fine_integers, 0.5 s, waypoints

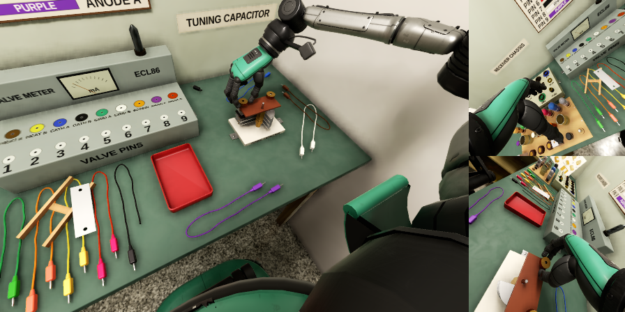R 506 -289 905, -1 -2 -100, 13 99 -2, 27, tips 14 26 124, 24 68 125, 6 68 125, -10 41 58, -22 40 53. L 320 378 1071, 0 0 -100, -100 0 0, 96, tips 15 12 123, 21 -106 124, 4 -106 125, -13 -107 122, -28 -104 102. Base. Head -28 47. Camera 134 -37 1261, 49 -32 -81, -46 -89 7
50605,-28874,90472,-2024,-31269,262,2706,1439,2614,12407,2359,6802,12528,641,6839,12508,-972,4095,5835,-2189,4008,5345,31972,37792,107139,22223,-22196,2,9600,1510,1202,12308,2107,-10567,12423,401,-10620,12530,-1251,-10690,12154,-2811,-10438,10221,0,0,0,-4814,8199

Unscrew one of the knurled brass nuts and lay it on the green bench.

50556,-28688,90542,-16202,-26885,-7,2884,1479,2474,12408,2362,6836,12527,640,6875,12504,-975,4066,6359,-2117,3946,5787,31991,37796,107103,22225,-22196,-2,9600,1510,1202,12308,2107,-10567,12423,401,-10620,12530,-1251,-10690,12154,-2811,-10438,10221,-11,4,-1,-4812,8197
